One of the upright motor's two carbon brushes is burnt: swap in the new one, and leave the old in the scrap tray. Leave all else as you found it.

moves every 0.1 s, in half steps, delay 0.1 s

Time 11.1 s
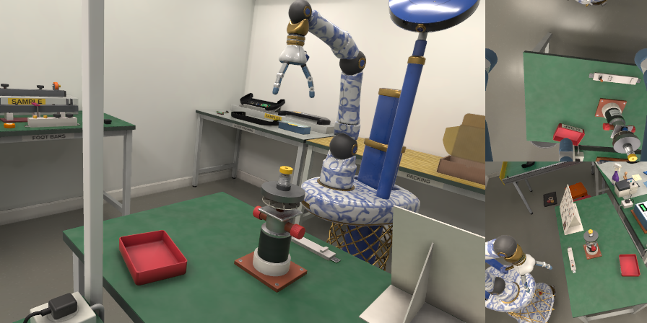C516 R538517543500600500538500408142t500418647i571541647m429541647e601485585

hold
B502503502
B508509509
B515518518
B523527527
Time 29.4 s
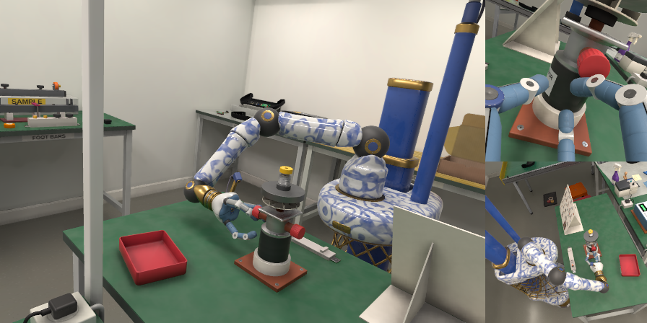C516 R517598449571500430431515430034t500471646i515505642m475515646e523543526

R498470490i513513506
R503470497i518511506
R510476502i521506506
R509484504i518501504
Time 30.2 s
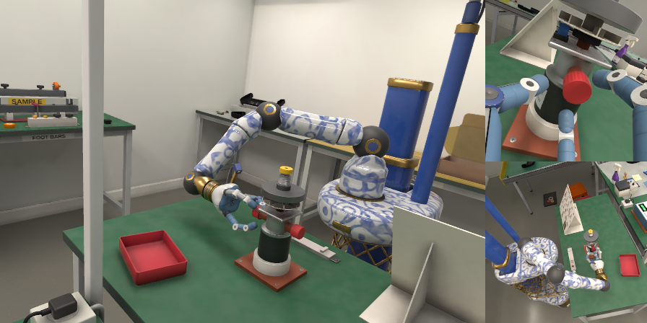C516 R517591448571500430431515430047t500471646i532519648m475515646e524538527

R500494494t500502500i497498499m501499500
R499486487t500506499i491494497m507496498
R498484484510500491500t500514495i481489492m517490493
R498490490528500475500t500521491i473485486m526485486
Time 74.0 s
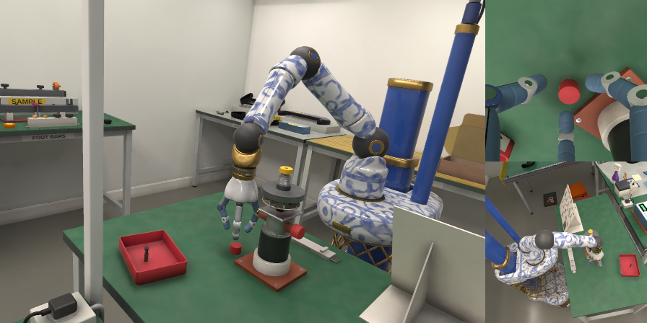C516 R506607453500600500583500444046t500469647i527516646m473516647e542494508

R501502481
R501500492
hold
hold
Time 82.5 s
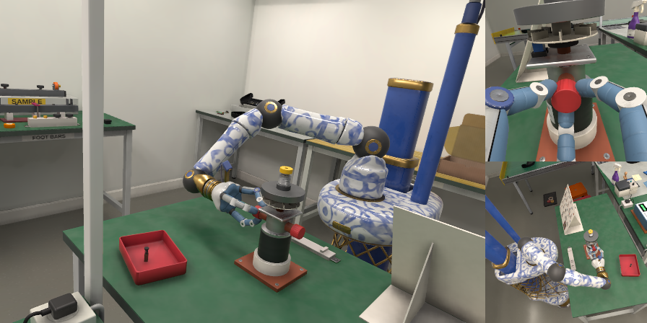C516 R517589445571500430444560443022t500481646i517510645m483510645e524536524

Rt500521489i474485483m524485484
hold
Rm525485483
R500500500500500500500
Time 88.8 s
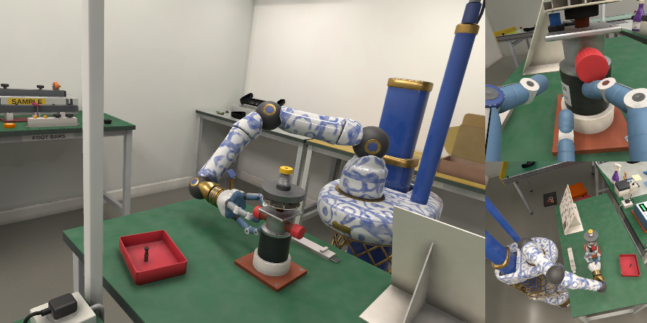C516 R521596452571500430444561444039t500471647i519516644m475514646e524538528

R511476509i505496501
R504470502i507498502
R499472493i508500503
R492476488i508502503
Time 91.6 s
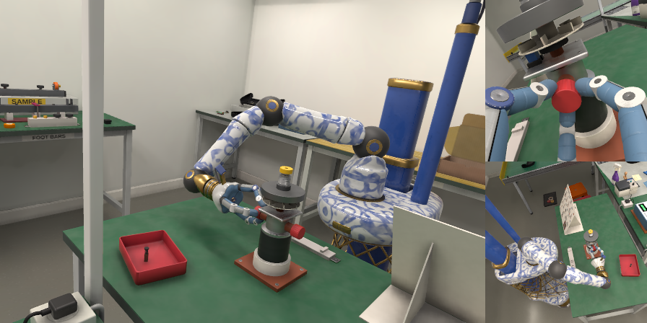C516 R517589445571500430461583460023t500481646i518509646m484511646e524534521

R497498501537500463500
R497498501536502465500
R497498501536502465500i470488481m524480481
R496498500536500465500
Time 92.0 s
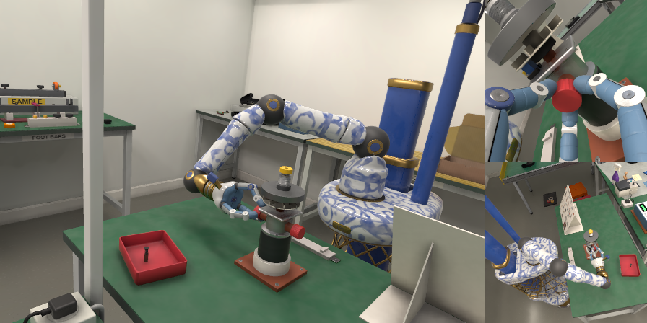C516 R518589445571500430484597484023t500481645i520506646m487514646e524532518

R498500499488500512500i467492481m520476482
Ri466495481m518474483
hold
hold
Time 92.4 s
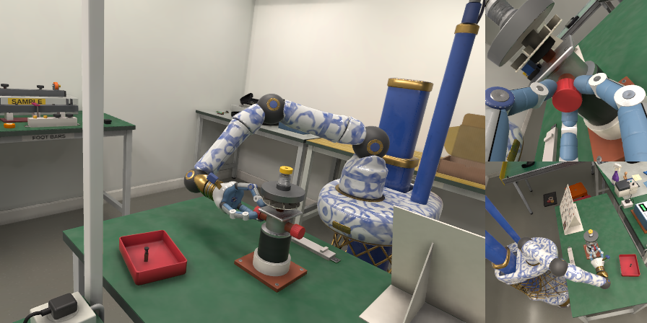C516 R518589445571501430482597482022t500481646i519507646m486512646e524531518

hold
R498500499505500493500i466493480m520475481
R498500499509500489500
R498500499508500492500
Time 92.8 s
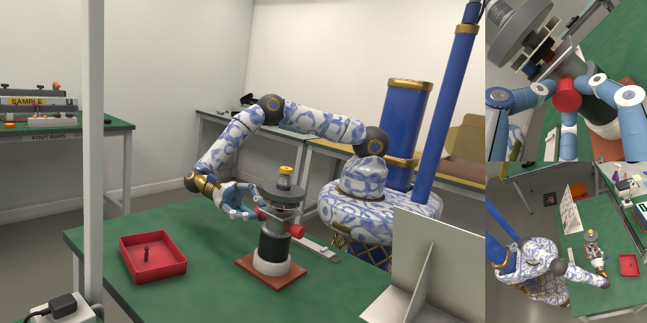C516 R518589445571500430484597484022t500481646i519507646m486512646e524531517

Rt501521489i466494480m519474481
hold
Rt501521489i465495480m519473481
R500500500500500500500
Rt501521489i465496480m518472481
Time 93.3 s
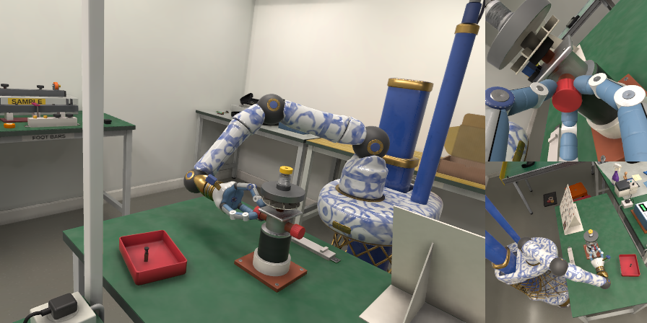C516 R518589445571500430485598485022t500481646i519507646m486512646e524531517

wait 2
Rt501518491i469492482m520477483
R500500500503500497500t500508497i486499495m507489495
R497500501504500495500t500499500i500501500m499500500
Ri500501500m499500500
Rt500499500i500502500m498500500
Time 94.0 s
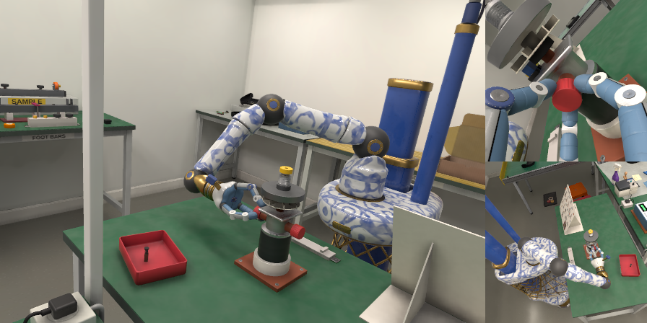C516 R518589445571500430486598485025t500480646i521506646m486513646e524532517

Rt500498500i501502500m498500500
Rt500496500i503504500m495501500
Rt500489500i507507500m489503500
Rt500488500i509508500m487504500
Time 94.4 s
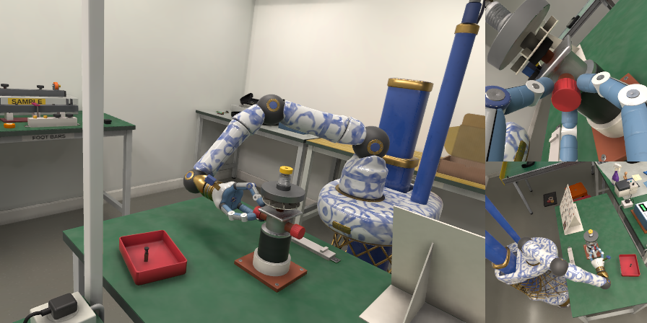C516 R517589445571500430486598486032t500476646i523509647m482515646e524532517

Ri507507500
Rm494501500
Ri501502500
hold
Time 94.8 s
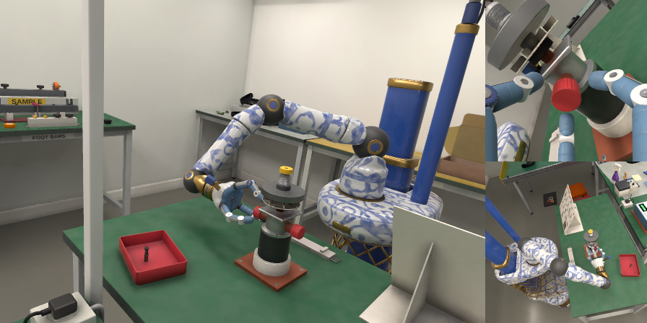C516 R517589445571500430487598486054t500465646i531517647m470518646e524532517

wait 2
R489498511
R477498523
R460498538
R450494546
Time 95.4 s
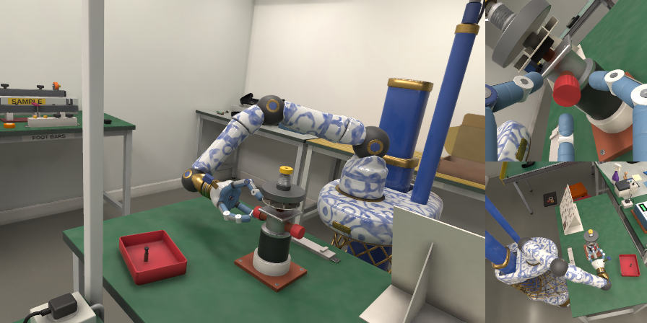C516 R515589447571500430486598486054t500465646i531517647m470518646e524533518

R454490542
R466488529
R481490514
R493496506
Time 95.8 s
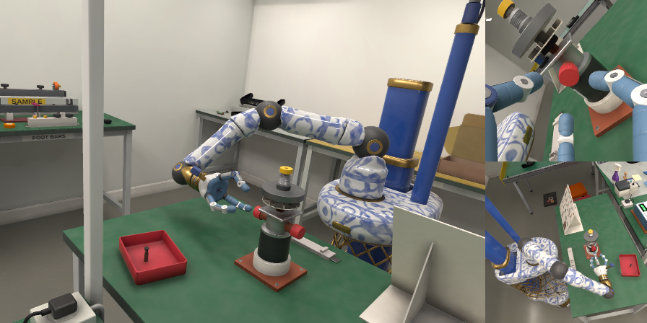C516 R506587456571500430486598486054t500465646i531517647m470518646e523537519

R500500500500500500500
R500500500
hold
hold
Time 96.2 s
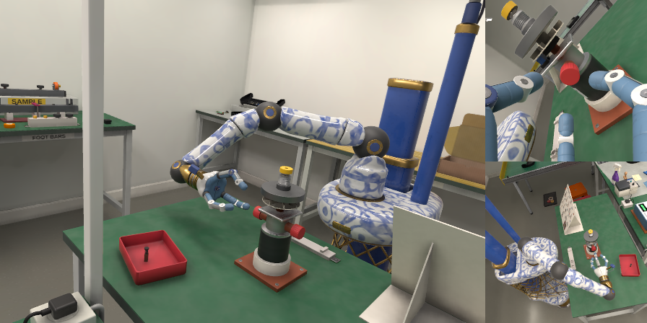C516 R505587456571500430486598487054t500465646i531517647m470518646e523538520

hold
hold
hold
hold
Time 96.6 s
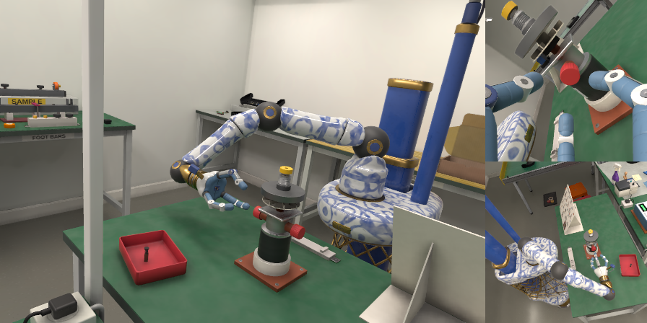C516 R505587456571500430486598486054t500465646i531517647m470518646e523538520

done
